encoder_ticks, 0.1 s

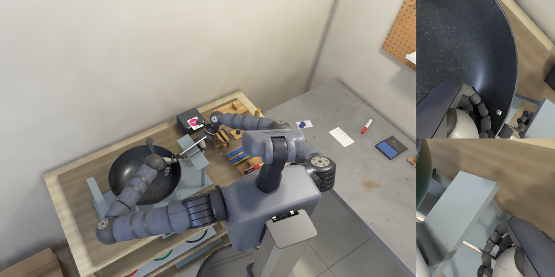R joints 68 8 -88 55 110 -64 24, 506 89 93, -77 31 -56, 63 53 -57, 0, tips 18 42 105, 19 56 107, 7 45 63, -11 43 56, -22 42 51. L joints 30 68 -43 124 63 -61 136, 474 212 166, 26 -82 -50, -32 -56 76, 0, tips 18 -37 106, 19 -54 108, 7 -45 64, -10 -42 58, -22 -41 52. Torso joints 729. Base. Camera -417 386 1478, 58 -22 -78, -33 -94 2
2826,2138,1051,2669,3305,1315,2316,0,18,42,105,19,56,107,7,45,63,-11,43,56,-22,42,51,2384,2821,1561,3459,2765,1351,3599,0,18,-37,106,19,-54,108,7,-45,64,-10,-42,58,-22,-41,52,729,0,0,2048

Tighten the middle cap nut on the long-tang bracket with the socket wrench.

2827,2078,1060,2550,3338,1225,2266,0,22,64,90,28,26,75,7,45,63,-10,43,56,-22,42,51,2384,2821,1560,3459,2765,1351,3599,0,18,-39,104,20,-50,105,7,-45,65,-10,-42,58,-21,-41,52,729,0,0,2048
